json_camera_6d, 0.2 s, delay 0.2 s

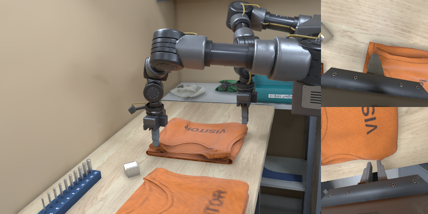R 332 51 1288, 8 95 32, 37 -32 87, 15. L -17 136 1244, 3 94 34, 37 -33 87, 0. Base. Camera 1470, -8 -94 -32
{"right": {"position": [0.332, 0.051, 1.288], "rotation": [-0.926, -0.048, 0.375, 0.369, -0.322, 0.872], "gripper": 0.015}, "left": {"position": [-0.017, 0.136, 1.244], "rotation": [-0.930, -0.096, 0.354, 0.365, -0.327, 0.872], "gripper": 0.000}, "base": [0.000, 0.000, 0.000]}

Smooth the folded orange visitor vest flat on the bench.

{"right": {"position": [0.331, 0.051, 1.288], "rotation": [-0.926, -0.049, 0.374, 0.369, -0.322, 0.872], "gripper": 0.015}, "left": {"position": [-0.002, 0.146, 1.234], "rotation": [-0.930, -0.096, 0.354, 0.366, -0.327, 0.871], "gripper": 0.000}, "base": [0.000, 0.000, 0.000]}
